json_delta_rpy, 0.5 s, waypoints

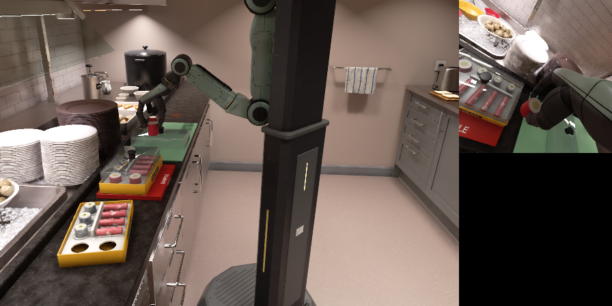R 366 282 1079, 0 -2 -100, 81 59 -1, 36, tips 19 29 149, 31 84 150, 8 84 150, -13 51 69. Base. Camera -826 1031 1510, 66 -65 -37, -70 -72 2

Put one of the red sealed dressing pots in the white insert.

{"arm": {"position": {"x": -127.7, "y": 127.7, "z": 1.9}, "rotation": {"roll": 0.8, "pitch": 1.0, "yaw": 15.3}, "grip": 0.18, "thumb": {"thumb_x": 0.5, "thumb_y": 7.1, "thumb_z": -1.1}, "index": {"index_x": -0.6, "index_y": -4.2, "index_z": -0.9}, "middle": {"middle_x": 0.0, "middle_y": -3.0, "middle_z": -0.8}, "ring": {"ring_x": 0.0, "ring_y": 0.1, "ring_z": 0.0}}, "base": {"forward": 0.2, "left": 0.0, "turn_left": 0.0}}
